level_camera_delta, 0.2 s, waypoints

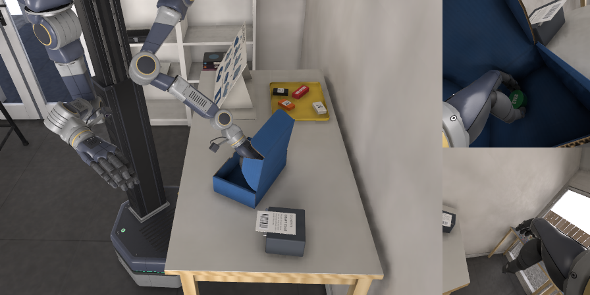R -268 658 655, 43 81 -39, 61 -58 -54, 88, tips 15 -5 125, 21 98 126, 4 98 125, -12 99 122, -28 99 105. L 76 947 944, 11 99 -7, -85 13 52, 41, tips 15 -17 124, 23 -72 125, 6 -74 124, -10 -41 62, -21 -40 56. Base. Camera 1768, -3 65 76, 100 5 0

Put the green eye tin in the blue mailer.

R501500500500500500500t500500500i500500500m500500500r500500500l500500500 L501503500499500499498t500499501i500498501m500501501r500500498l501499499 B500500500
